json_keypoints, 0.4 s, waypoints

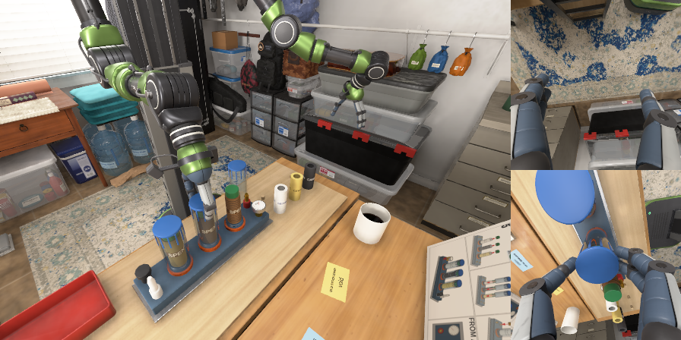R 641 -144 1022, 0 -1 -100, -100 5 0, 51, tips 0 -33 145, 12 34 146, -12 34 146. L 441 593 970, 0 0 -100, -100 0 0, 126, tips 0 75 145, 12 -74 147, -12 -74 147. Base. Camera 1014 -249 1383, -68 44 -59, 55 84 -1
{"right": {"points": [640.5, -143.7, 1142.2, 676.0, -146.2, 1022.3, 605.4, -142.5, 1022.1], "thumb": [0.0, -33.4, 144.9], "index": [11.5, 34.3, 146.4], "middle": [-11.5, 34.4, 146.4]}, "left": {"points": [441.7, 593.6, 1090.0, 368.4, 593.3, 970.1, 514.5, 593.4, 969.8], "thumb": [0.0, 75.2, 145.4], "index": [11.5, -74.1, 146.5], "middle": [-11.5, -74.1, 146.5]}, "base": [0.0, 0.0, 0.000]}

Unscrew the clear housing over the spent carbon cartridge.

{"right": {"points": [639.7, -144.7, 1142.1, 674.7, -165.1, 1022.2, 604.9, -124.7, 1022.0], "thumb": [0.0, -39.0, 144.9], "index": [11.5, 38.9, 146.4], "middle": [-11.5, 39.2, 146.4]}, "left": {"points": [442.0, 593.6, 1089.9, 368.7, 593.3, 970.1, 514.8, 593.3, 969.8]}}
